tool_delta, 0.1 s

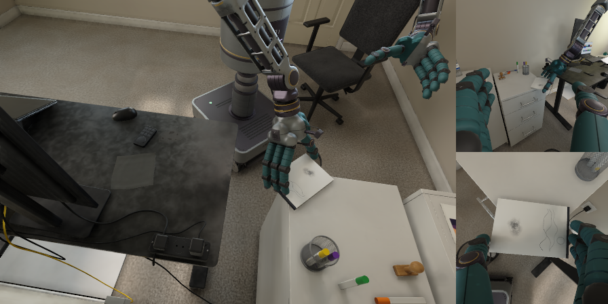R 287 743 465, 28 86 -42, -75 -8 -66, 202, tips 0 -125 230, 37 107 235, 0 108 235, -37 118 232. L 667 499 749, -61 7 -79, -79 -1 61, 202, tips 0 120 232, 37 -117 234, 0 -117 234, -37 -117 234. Camera 1494, 3 81 59, 100 -4 0

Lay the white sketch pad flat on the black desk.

R504500502500492501499t500488492i500521493m500519493r500511495 L500500500
